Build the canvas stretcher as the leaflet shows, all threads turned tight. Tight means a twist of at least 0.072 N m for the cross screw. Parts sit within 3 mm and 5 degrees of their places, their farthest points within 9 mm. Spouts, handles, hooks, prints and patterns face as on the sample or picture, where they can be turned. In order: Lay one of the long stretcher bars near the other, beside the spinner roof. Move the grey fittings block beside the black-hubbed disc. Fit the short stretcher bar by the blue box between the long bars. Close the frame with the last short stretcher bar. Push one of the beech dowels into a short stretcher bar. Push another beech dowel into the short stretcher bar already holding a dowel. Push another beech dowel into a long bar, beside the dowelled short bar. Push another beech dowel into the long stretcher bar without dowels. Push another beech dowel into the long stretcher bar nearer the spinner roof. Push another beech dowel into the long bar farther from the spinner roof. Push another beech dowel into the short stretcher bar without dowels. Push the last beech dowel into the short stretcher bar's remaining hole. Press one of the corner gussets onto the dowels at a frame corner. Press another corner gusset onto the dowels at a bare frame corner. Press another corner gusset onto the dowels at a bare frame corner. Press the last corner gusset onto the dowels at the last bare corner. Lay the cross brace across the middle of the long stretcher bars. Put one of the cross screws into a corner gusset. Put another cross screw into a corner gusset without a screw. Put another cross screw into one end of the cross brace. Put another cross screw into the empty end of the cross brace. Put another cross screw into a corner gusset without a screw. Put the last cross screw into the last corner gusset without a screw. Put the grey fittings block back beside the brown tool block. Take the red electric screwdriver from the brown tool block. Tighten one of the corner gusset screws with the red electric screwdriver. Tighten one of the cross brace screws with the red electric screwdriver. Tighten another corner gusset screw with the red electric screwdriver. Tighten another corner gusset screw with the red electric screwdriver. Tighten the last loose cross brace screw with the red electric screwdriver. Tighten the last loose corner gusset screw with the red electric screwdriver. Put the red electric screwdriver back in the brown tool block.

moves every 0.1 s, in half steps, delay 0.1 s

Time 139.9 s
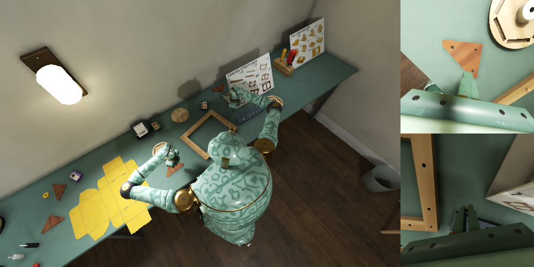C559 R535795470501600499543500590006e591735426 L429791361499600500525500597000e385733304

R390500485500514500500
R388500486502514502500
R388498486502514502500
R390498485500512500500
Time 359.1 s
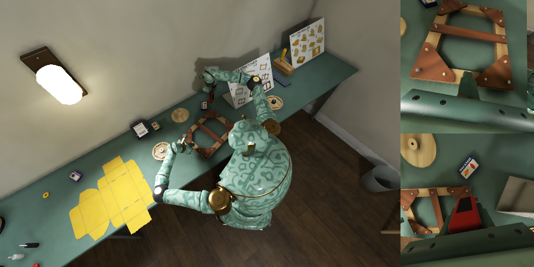C559 R494759478502600500556499583042e564712459 L459795400548572551570504429000e426743300

L502524502
L502522500
L502520500
L500512500
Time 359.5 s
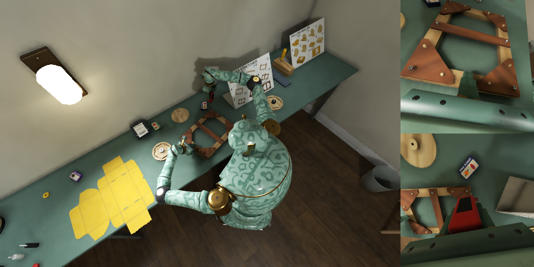C559 R494759478502600500556499583042e563712459 L460800401551567554572501431000e427749300

hold
hold
R502508498 L502504498
R501516496 L502506498
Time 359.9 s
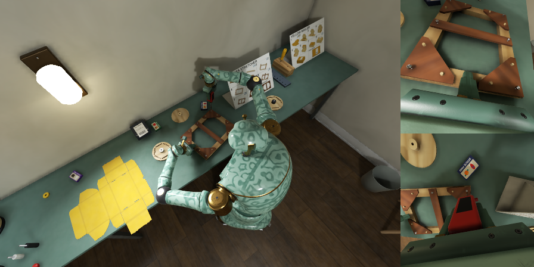C559 R494759478502600500556499583042e563712460 L460801401551567554572501431000e428750300

R500518498
R500512498
R500510498
R500508500
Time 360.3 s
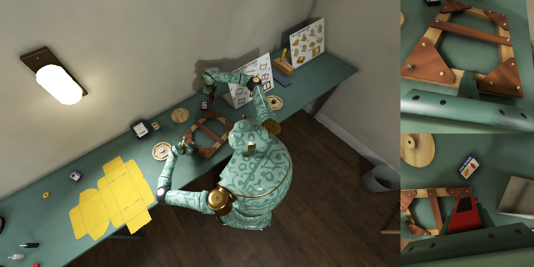C559 R494763477502600500556499583042e564714460 L460801401551567555572502431000e428750300

hold
hold
hold
R502504500
R502510500
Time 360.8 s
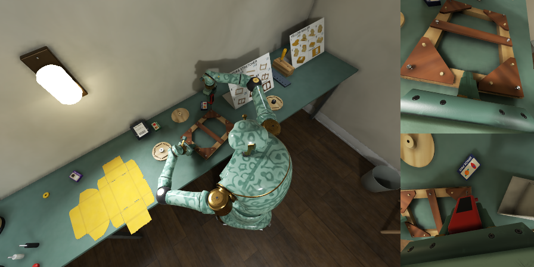C559 R494764477501600500556499583042e564715460 L460801401551567555572502431000e428750300

R502514500
R500520502
hold
hold
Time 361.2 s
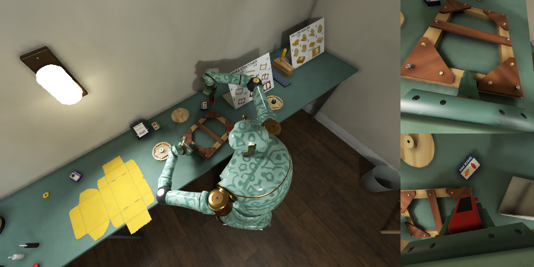C559 R494764477501600501556499583042e564715460 L460801401550567555572502431000e428750300

hold
R502520502
hold
hold
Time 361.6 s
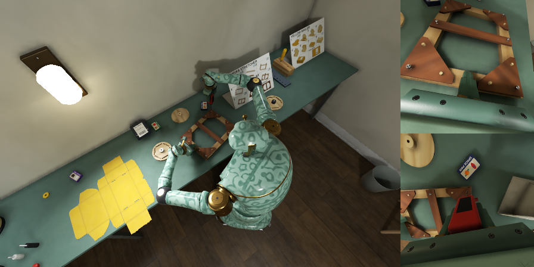C559 R494764477501600501556499583042e564715460 L460801401551567555572502431000e428750300

R501520504
hold
R502520502
R502520502
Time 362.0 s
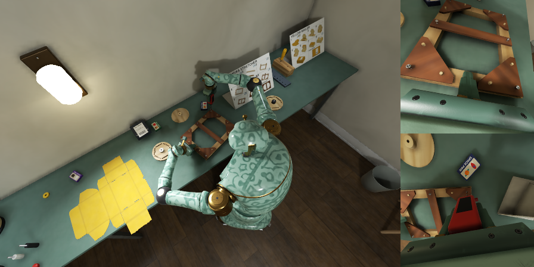C559 R494765477501600500556499583042e564715460 L460801401551567555572502431000e428750300

R502520502500502498500
hold
hold
hold
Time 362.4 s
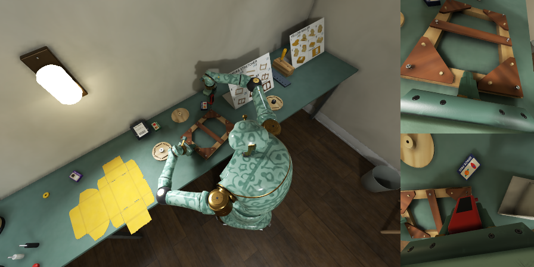C559 R494765477501600501556499583042e564715460 L460801401551567555572502431000e428750300

R503520504
hold
R502520502
hold
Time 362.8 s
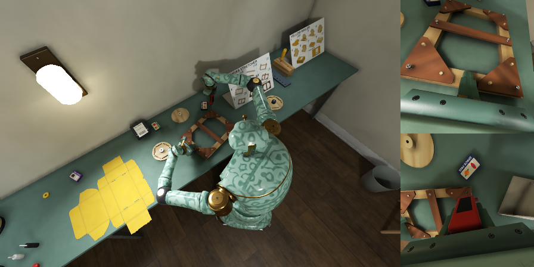C559 R494765477501600500556499583042e564715460 L460801401551567555572502431000e428750300

hold
hold
R502520502
hold
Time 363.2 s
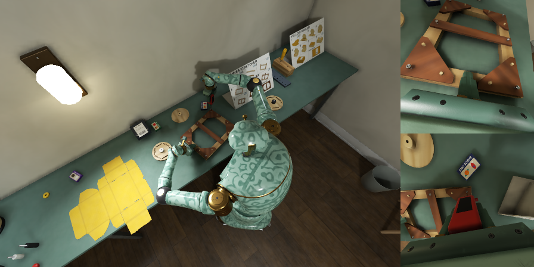C559 R494765477501600501556499583042e564715460 L460801401551567555572502431000e428750300

hold
hold
R503518504500502498500
hold
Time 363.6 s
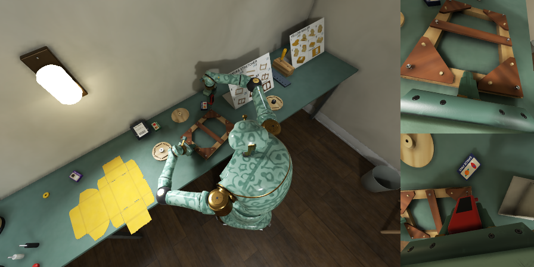C559 R494766477501600501556499583042e564716460 L460801401551567555572502431000e428750300

R500500502500500500500 L500500502500500500500
hold
hold
hold
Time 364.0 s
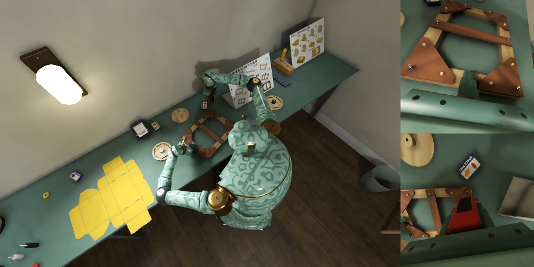C559 R494766477502600500555499584042e564715460 L460801401551566555573502431000e428750300

hold
R500500500500498500500 L500504500
R500500500502496500500 L500506500
hold
